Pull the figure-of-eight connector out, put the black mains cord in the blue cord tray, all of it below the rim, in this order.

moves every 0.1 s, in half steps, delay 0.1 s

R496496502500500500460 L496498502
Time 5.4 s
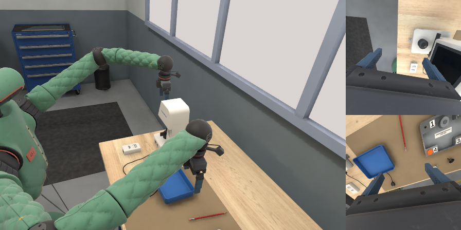C531 R528667407500600500525500403110e436634322 L497663554500600500526500403110e390625619

R491498511501500498460
R484502526501498496460
R472510547502498494460
R461514566501498493466
R453518583502496491500e518496522
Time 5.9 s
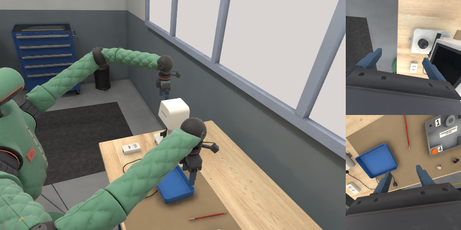C531 R524669413503600501526501404056e436635322 L497664554500600500525500403110e389625619

R447520594503496490500e518494525
R447522594504496488500e520496526
R446522595504496488500e524500530
R446522595504496488500e526496534
R444522597504496488500e528492541
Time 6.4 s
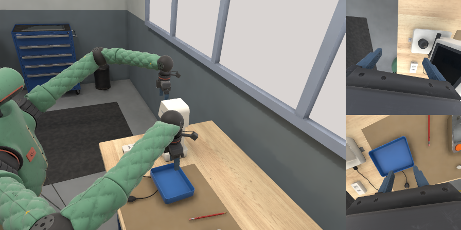C531 R512675437513599504530500405051e439633326 L497663554500600500525500403110e390625619

R446522595506496489500e529492544
R446520595506494489500e532492549
R445522592504496488500e532492552
R444522597504496488500e534488559
R446522595504496488500e535490565
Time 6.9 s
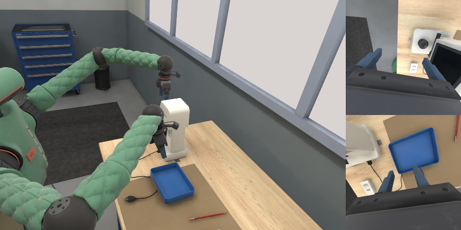C531 R498682461523597508533500406051e444630335 L497664554500600500525500403110e390625619

R446520595504496488500e537490569
R446522595504494488500e536490573
R447522594503494490500e535488577
R455530593503496490500e537496582
R467540592504496488500e540504587
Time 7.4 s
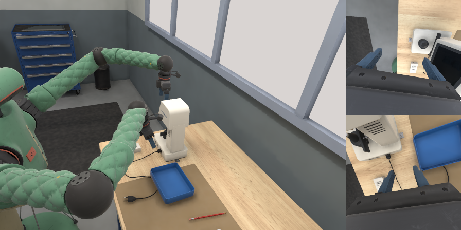C531 R485688485532594512537500407051e451625352 L497664554500600500525500403110e390625619

R492552576506496489500e538518577
R520560555505498491500
R533558532
R532544518503500497500
R518524507503500497500
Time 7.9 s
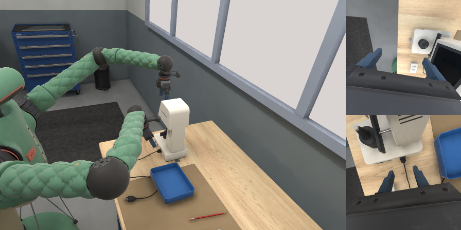C531 R487703501538591515539500408051e459628368 L497664554500600500525500403110e390625619

R507508501
hold
hold
hold
hold
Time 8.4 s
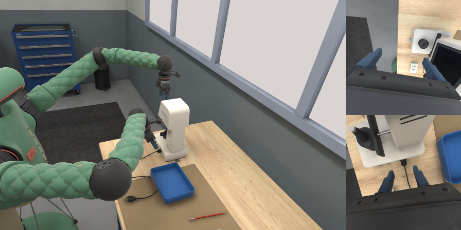C531 R489705502539591516539500408051e461630369 L497663554500600500526500403110e389625619

hold
R498494496
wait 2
L498496499
hold
R498500499500500500490
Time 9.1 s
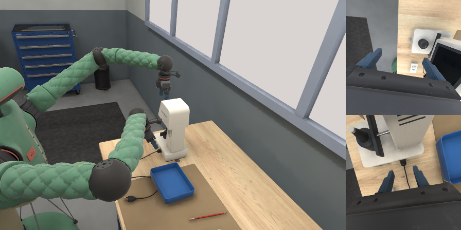C531 R489705501539591516539500408051e460630369 L497664554500600500525500403110e390625619

R503508500
R507520501500498500500
R512532504
R515540504500498500500
R516542505500498500500e515526517
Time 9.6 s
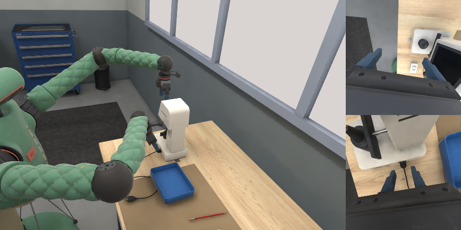C531 R491710502539591516539500408041e462632370 L497664554500600500525500403110e390625619

R515538504
R511528506500498500500
R506520502
R502508501
R498502499
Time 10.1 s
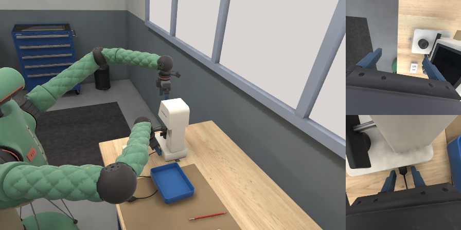C531 R494718503538591517541500409041e464637372 L497664554500600500525500403110e390625619

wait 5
R497496500
hold
hold
hold
R498498499501500498460
hold
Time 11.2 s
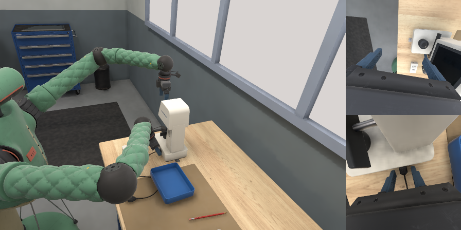C531 R494718504538591517541500409041e464637372 L497664554500600500525500403110e390625619

hold
R498496499
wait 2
R497496500
R494496498
R487496494
R475496490
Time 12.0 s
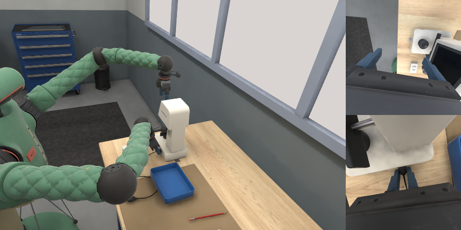C531 R494719503539591517541500409019e464637372 L497664554500600500525500403110e390625619

R461496484
R450496480
R450492480
R455482479
R460468480e490486487
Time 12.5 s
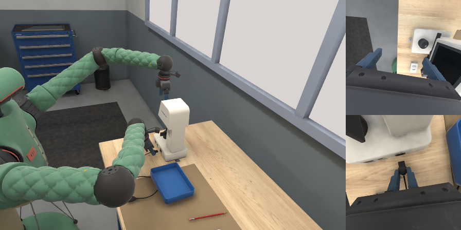C531 R486718500539590517541500409019e463636368 L497663554500600500525500403110e389625619

R465442482e484472485
R467416483e480462484
R470396483e477458481
R472394477500502497500e475460474
R479396462502504491500e468462463
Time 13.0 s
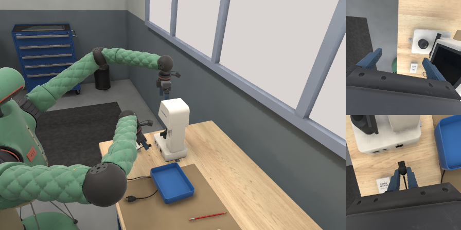C531 R477702496539590517541500409019e457627362 L497663554500600500525500403110e390625619

R488396449503508484500e461464450
R491400438504512480500e459470446
R493402435505512478500e456474441
R494402431506512477500e452476438
R496404432505512475500e453480441
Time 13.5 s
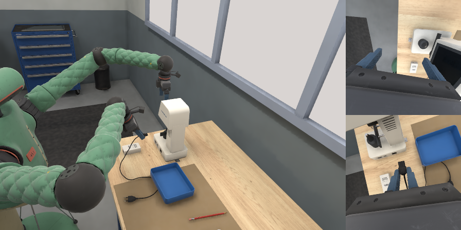C531 R474677483552584517534498406019e446617349 L497663554500600500525500403110e390625619

R494404431505514475500e455484445
R494400431505514475500e453488444
R493402432505512475500e453492446
R493400432505512475500e454494449
R493402432503514477500e457496452
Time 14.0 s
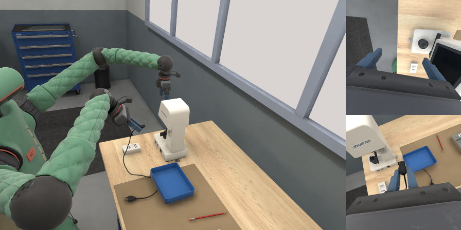C531 R473652465570570514523496403019e431612332 L497664554500600500525500403110e390626619

R493402432505514475500e457500455
R493402432505512475500e457504455
R493400432505512475500e459504456
R492400431506512477500e462508461
R490402433506514477500e463508462
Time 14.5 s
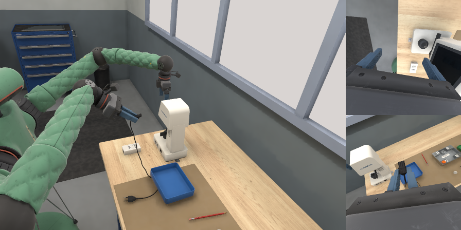C531 R472628448584553508512497401019e418611319 L497663554500600500525500403110e390626619

R491408436505512478500e467508471
R493414442502512478500
R493432455502510481500
R494454472502506488500
R496476489
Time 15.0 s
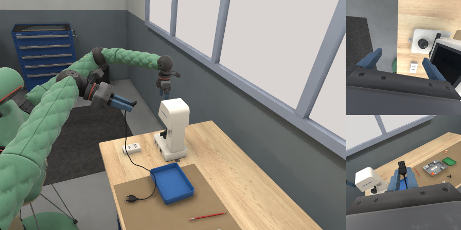C531 R470606432593536501501500400019e409613310 L497663554500600500525500403110e390626619

hold
R496496502501500498500
R496498502
hold
hold
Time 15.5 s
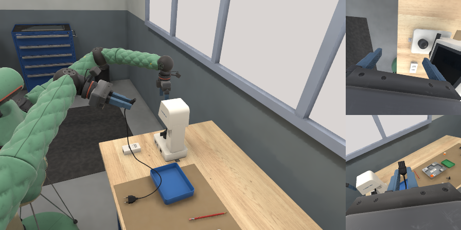C531 R470603430594534500500501400019e408614308 L497664554500600500525500403110e390626619

hold
R496496505
R495496506
hold
hold
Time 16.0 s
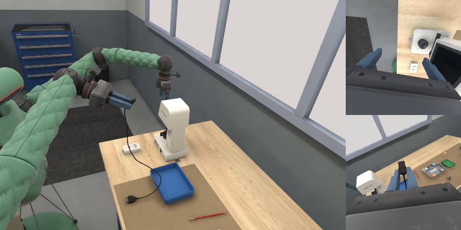C531 R470603431594534500500501400019e408614309 L497663554500600500525500403110e390626619

hold
hold
hold
hold
hold
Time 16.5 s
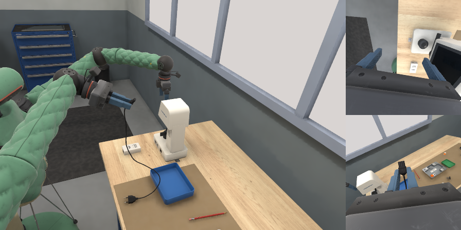C531 R470603431594534501500501400019e408614309 L497663554500600500525500403110e390626619

hold
hold
hold
hold
hold
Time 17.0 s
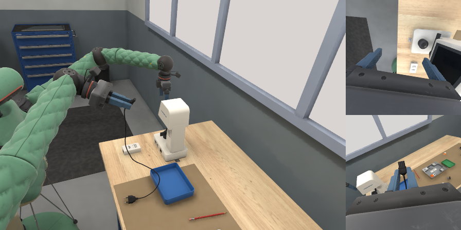C531 R470603431594534501500501400019e408614309 L497663554500600500525500403110e390626619

hold
hold
R500492503498502499500
R504486501497504497500
R510474500498506496500
R514464499498508496500
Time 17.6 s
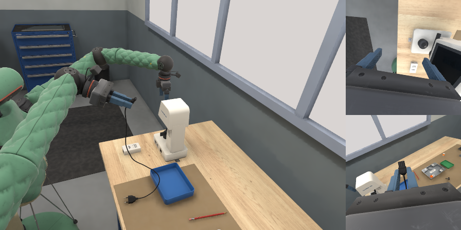C531 R471602431594533498498500400019e408613310 L497663554500600500525500403110e390626619

R517454498499508494500e506478521
R518448497499508494500e504476521
R517444495499508494500e504476521
R514446496499508494500
R508444494499510494500
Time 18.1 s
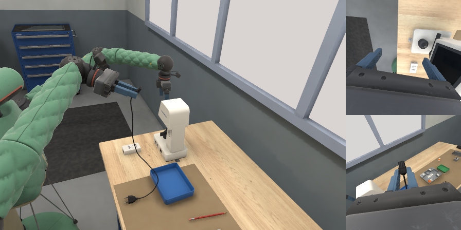C531 R476591429595530492491499400019e408608313 L497663554500600500525500403110e390626619

R502444491499510494500
R494442492499510494500
R488444490498510493500
R482444490498510493500
R479446491498510493500e493474518
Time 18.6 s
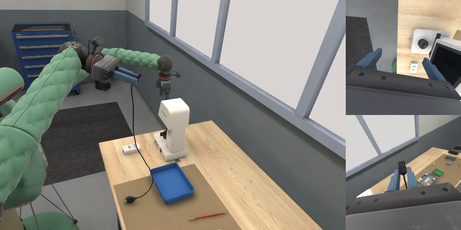C531 R476577427595525483483499401019e407602317 L497663554500600500525500403110e390626619

R478450495499510494500e492470519
R476454498498512493500
R475460503498512493500
R475464508498510493500
R480466512499510494500
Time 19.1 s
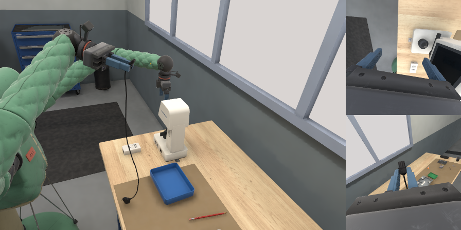C531 R471566426595519474474499404019e404595321 L497663554500600500525500403110e390626619

R485466516498510493500
R494464521498508493500
R503460528498508493500
R515456533499508494500
R527452537497508495500
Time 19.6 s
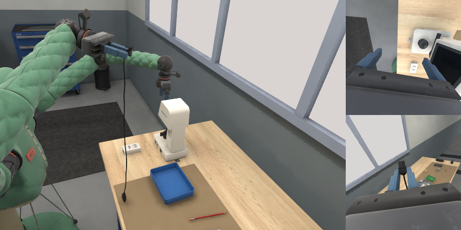C531 R470557431593514466466500406019e404587329 L497663554500600500525500403110e390626619

R538448539497506495500e516466562
R546446542498506493500e518468566
R551448545499504494500e524472569
R555452547498502496500
R557460547498500496500
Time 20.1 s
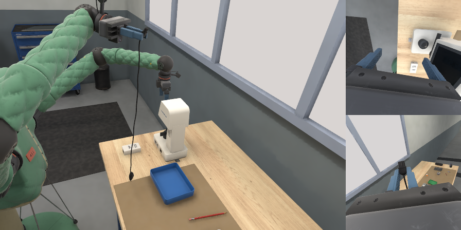C531 R482545441592510461461500408019e406578343 L497664554500600500525500403110e390626619

R557470544498500496500
R551482539498500496500
R545494537
R539508532500498497500
R533518527
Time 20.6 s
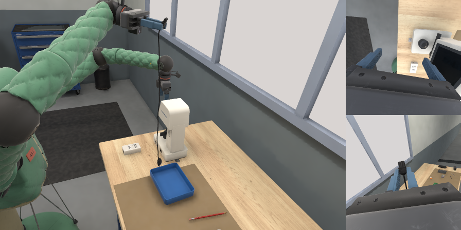C531 R496541452592508461460499408019e412574357 L497664554500600500525500403110e390626619

R528530520
R523536516
R518542510
R515548504
R511550493
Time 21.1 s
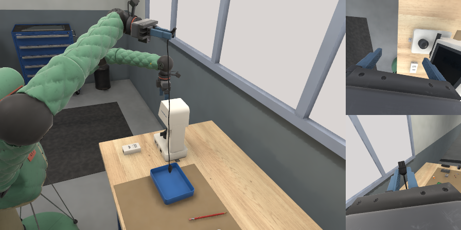C531 R503550457592507461461499408019e417577361 L497664554500600500525500403110e390626619

R509550486
R508550481
R507552475
R510550469
R512548463
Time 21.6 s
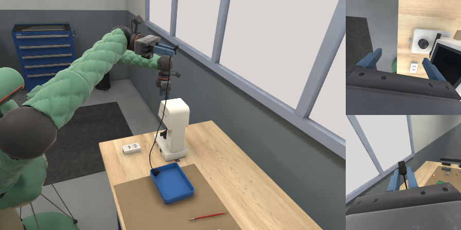C531 R506564453592507461461500408019e421582356 L497663554500600500525500403110e390626619

R517544457
R522542454
R529540454e513530472
R534536453
R538530454
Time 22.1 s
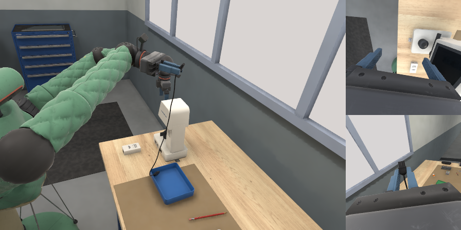C531 R513575442592507461461500408019e422589346 L497663554500600500525500403110e390626619

R541528456
R542524462
R541522466
R537516476
R531512487
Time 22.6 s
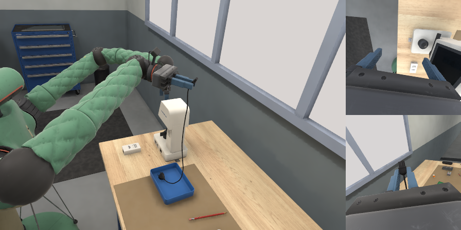C531 R524583432592508461461500408019e424596339 L497664554500600500525500403110e390626619

R523508498
R516506508
R510502516
R506500521
R500498518
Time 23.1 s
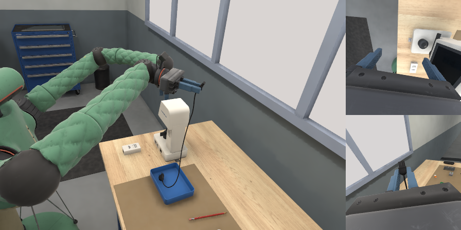C531 R530585433592508461461500408019e426598340 L497663554500600500525500403110e390626619

R496498515
R495496509
hold
hold
hold
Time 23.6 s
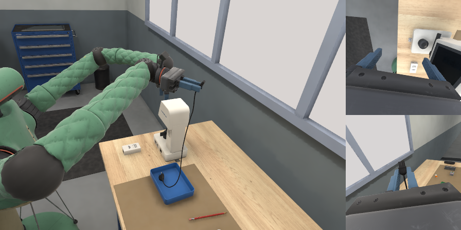C531 R530586435592508461461500408019e428598342 L497663554500600500525500403110e390625619

hold
hold
R497496497
hold
hold
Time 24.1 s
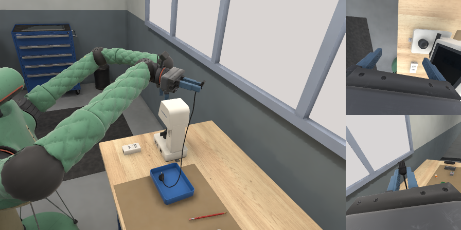C531 R530586435592508461461500408019e428598342 L497664554500600500525500403110e390626619

hold
hold
hold
R496506507500494497500
R495516516500488497500
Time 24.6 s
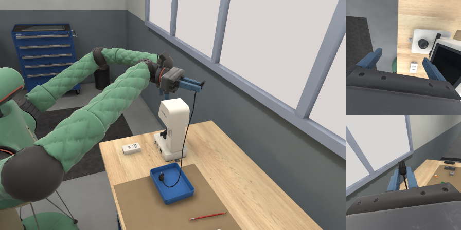C531 R530586435592507461461500408019e427598342 L497664554500600500525500403110e390626619

R493530525500486497500
R492540532500486497500
R491550534500488497500e519516508
R489554535498488499500
R488554534500490500500
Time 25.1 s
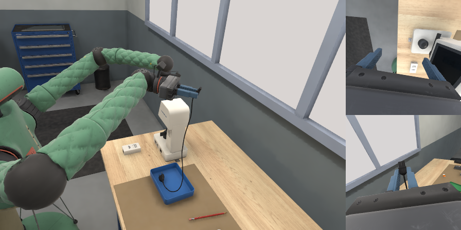C531 R529596442596505472472500404019e429601340 L497664554500600500525500403110e390626619

R486558530500490500500
R484560526500490500500
R482560519500490503500
R479560514500492503500
R475560508500494503500
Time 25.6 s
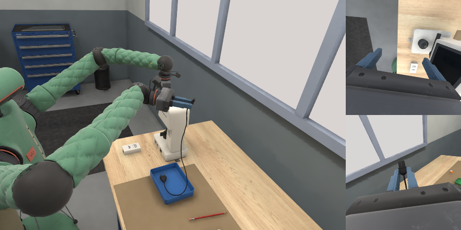C531 R525612449598506481481500402019e432606339 L497664554500600500525500403110e390626619

R473560501500494503500e512522494
R471558497501494506500
R469558490501496506500
R468558489501498506500
R469558488501498506500
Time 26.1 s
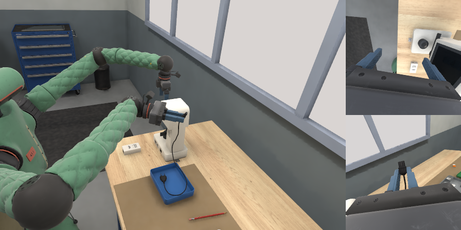C531 R518627448598509485485500401019e433611335 L497663554500600500525500403110e390625619

R470556486502498507500
R470556483501498508500
R469558485501500508500e506522492
R469560485502502510500e505518494
R472558487501502511500
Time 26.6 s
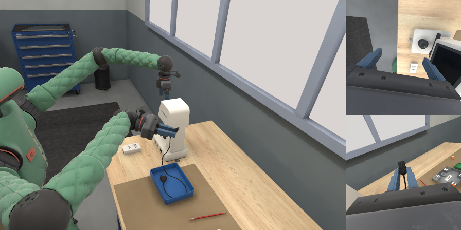C531 R511643444598516487486500401019e433618329 L497663554500600500525500403110e390626619

R476558488501502511500
R480562486501502511500
R482566488501504511500
R488564490503504513500
R494562492503506513500e521518512
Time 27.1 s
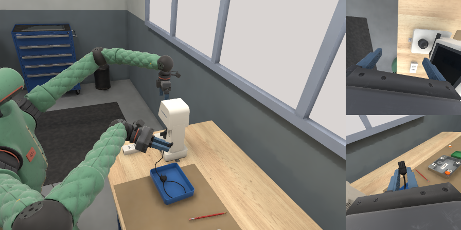C531 R506660441595526485484500401019e434623326 L497663554500600500525500403110e390626619

R498564493501506514500e521518515
R503564497501506514500e525518520
R507568498503508515500
R511566499505508517500
R514564499505510517500
